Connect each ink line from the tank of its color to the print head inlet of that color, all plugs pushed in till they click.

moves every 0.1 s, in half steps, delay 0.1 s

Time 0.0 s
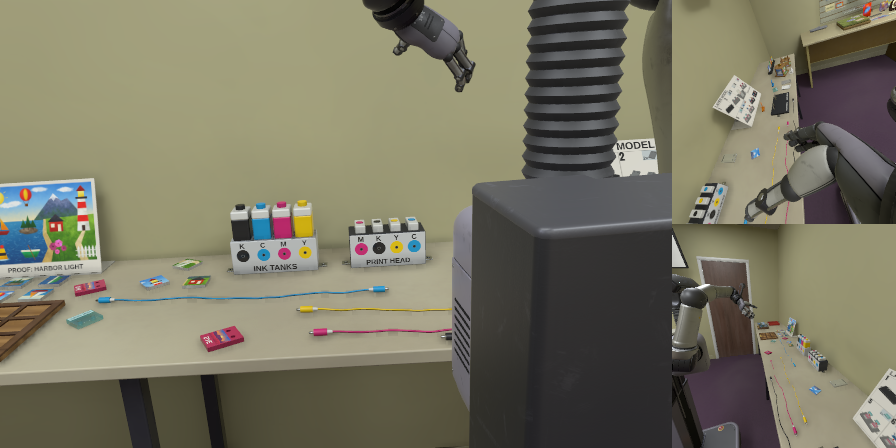C517 R535500446500550587590538478081t513490603i518589604m503590605r489590602e579481383

hold
Rm500499500
Ri498500500m500484499r500491501
Ri496500500m500463488r500464495
Ri496500500m501453468r502446473
Ri497500500m502464463r502456456
Rm502483472r502479460
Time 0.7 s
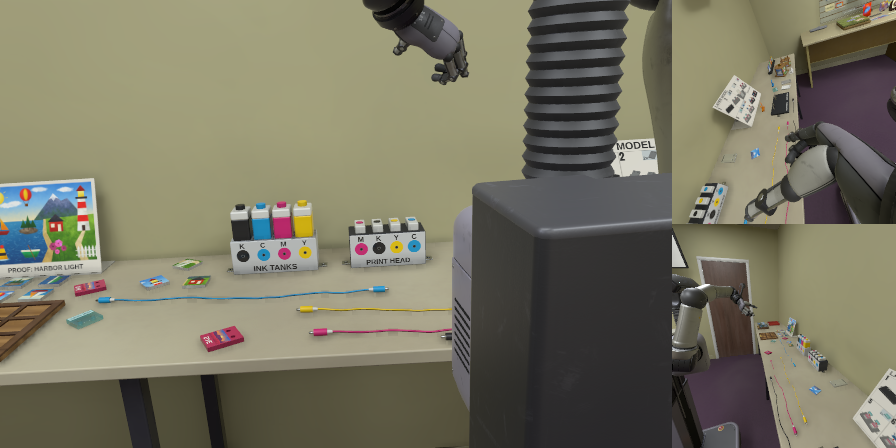C517 R535500446500550587590538478065t513490603i514589604m504546585r490544588e579481383

hold
Rm500498494
Rt500501500m500500496r500500497
R486500509t500508501i500492501
R469500522t500511498i500489497
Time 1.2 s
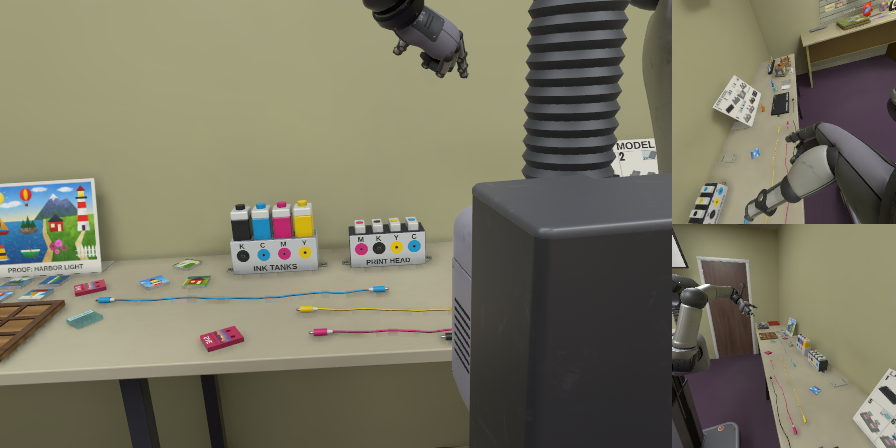C517 R535500446500550587590538478060t513490603i513588604m505536563r491533556e579481383

R454500535t500514492i500487491
R448500539t500513487i500488487
R458500530t500510489i500490490
Rt500510493i500490495
Rt501509497i501490498
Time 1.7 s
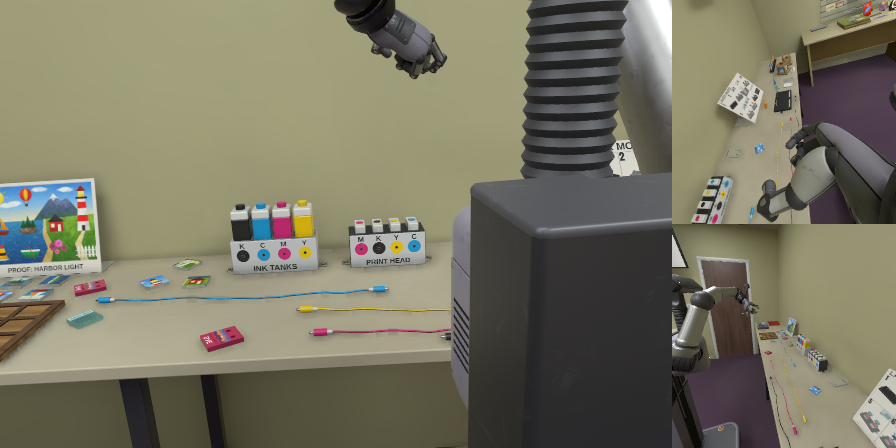C517 R527501452501550587590538477030t513510592i513568592m505537562r491533555e570484387

Rt501511499i501488500
Rt501507499i501497499
Rt501512496i502490495m500500498r500501498
R498498500t500501500i500497500m499500500r500501500
Rt500502500i500496500m499500500
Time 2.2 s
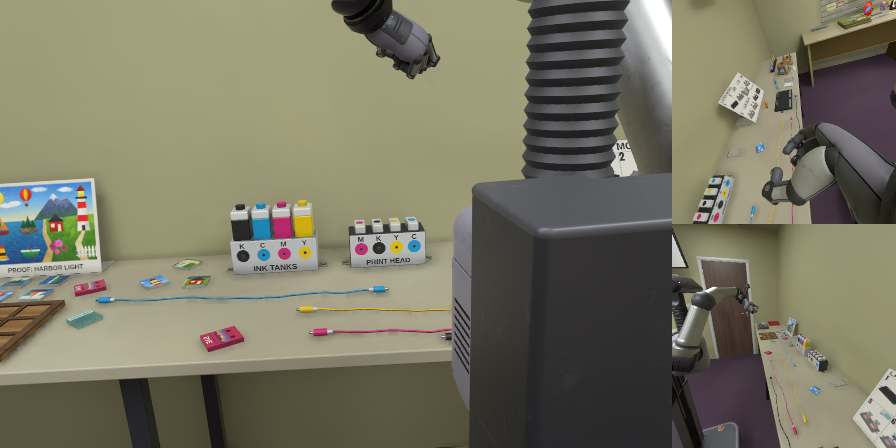C517 R526501452500550587590538478009t514524589i515554589m505537561r491534554e569484388

Rt501508497i502488496m500500499r500500499
R498500500t500501501i500501501m501500501r500500501
R496506508500496498500t501506498i501494498m501500500r500500499
R491516527502490496500t500496502i499507503m500500501r500500501
R483528553504480492500
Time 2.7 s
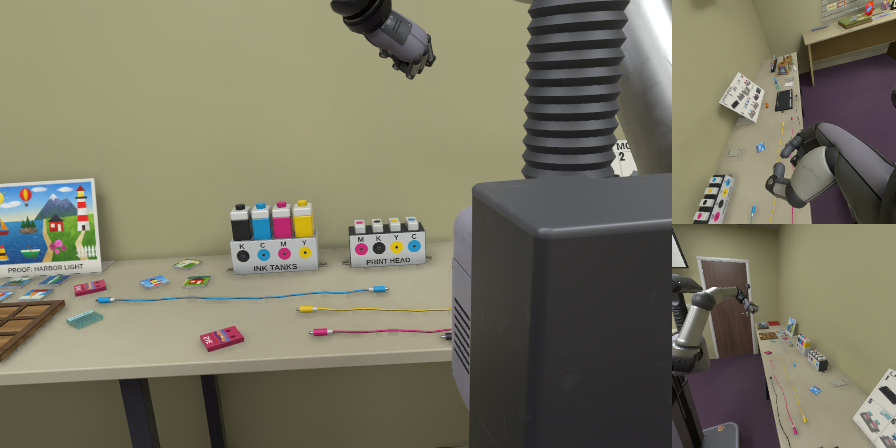C517 R526501453500550587590538479001t515529589i516549589m506536562r491534555e568484388

R474544580505468488500e495514526
R464562602507456482500e494518532
R456580615507444476500e494522538
R447598621504432468500e493530546
R438618618502420462500e493534550
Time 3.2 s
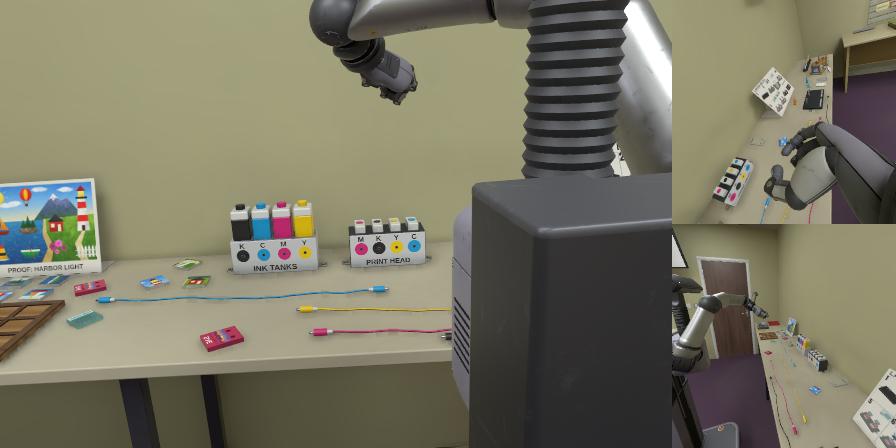C517 R519512472481548586596527506008t515525590i515554591m505536562r491534555e567488394

R432638606499412454500e493540554
R427658586495404450500e495544554
R427676560491400448500e495548554
R434690530487396449500e495548550
R444696497483398451500e495548546
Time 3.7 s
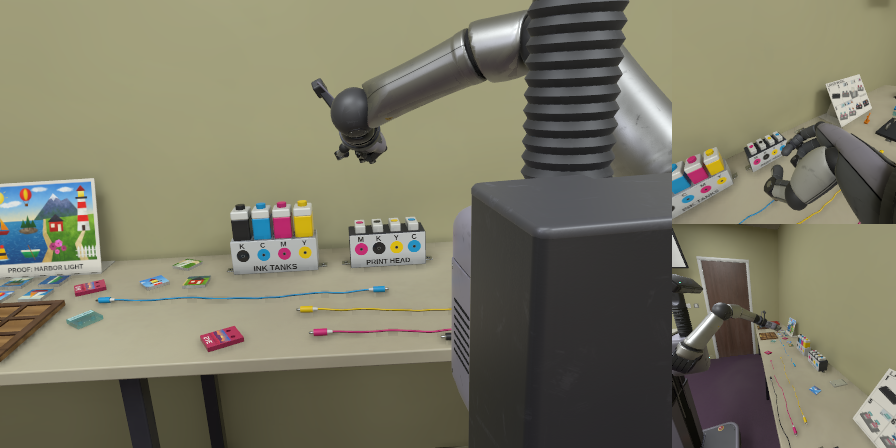C517 R503544491450562561576498565008t515525590i515554591m505536562r491534555e565496405

R456692470481402453500e496546542
R469680450480408459500e496544536
R483658441480420467500e498538530
R493630438481434475500
R499596446483450481500
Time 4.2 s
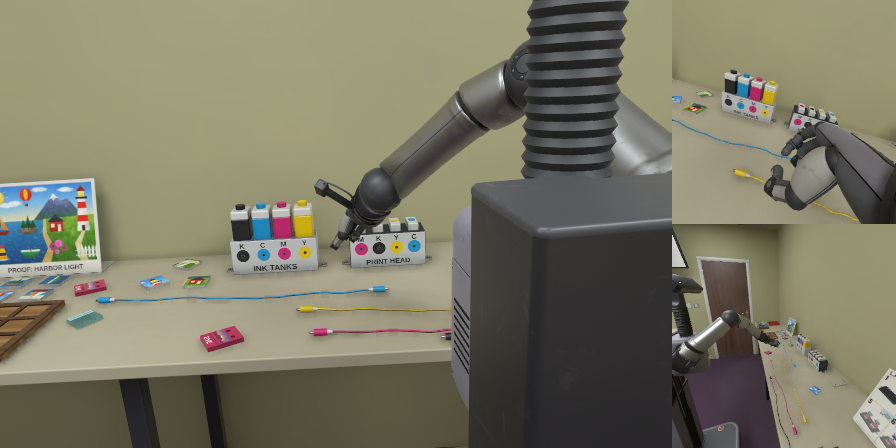C517 R495583482447583515517494598008t515525590i515554591m505536562r491534555e564506414

R502562460487466489500
R503532478494482494500
hold
hold
hold
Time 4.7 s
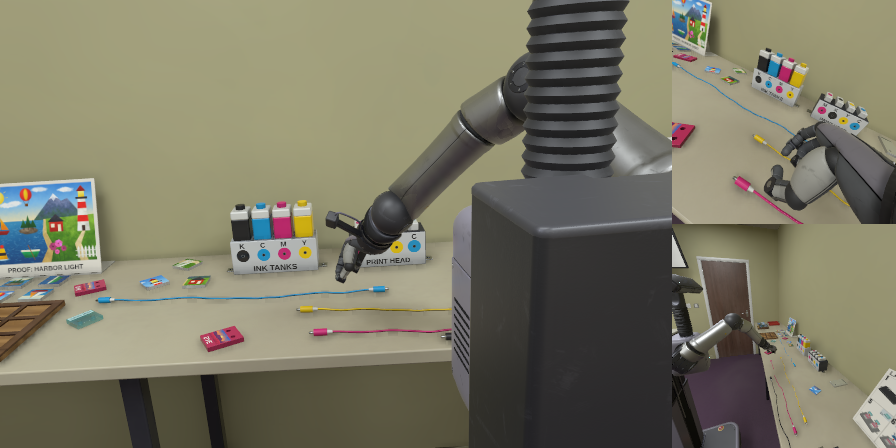C517 R496594476451587499497500600008t515525590i515554591m505536562r491534555e565510417

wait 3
R498496498
hold
hold
R500498498
hold
hold
R502534498
R504570498
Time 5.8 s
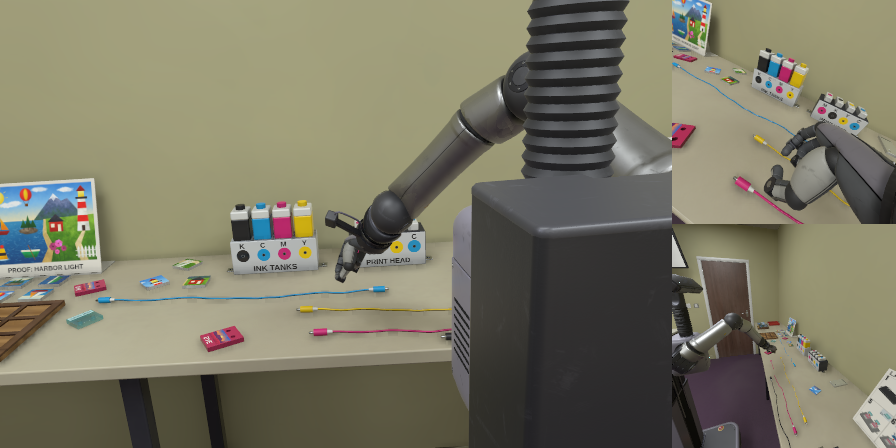C517 R496594476451587499498500600008t515525590i515554591m505536562r491534555e564509417

R504590498500498498500
R502584500
R498560498
R496538496
R498518496
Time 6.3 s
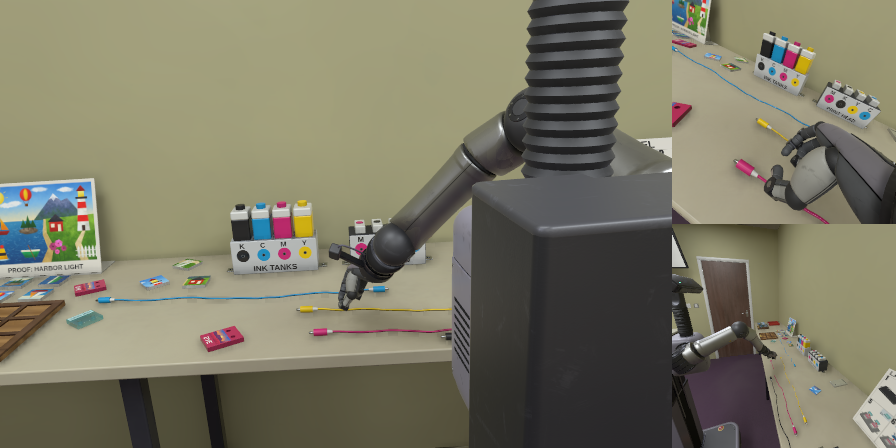C517 R496609476452588498497500600008t515525590i515554591m505536562r491534555e567522424

R498508498
hold
hold
R500498498
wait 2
R490506499500502500500
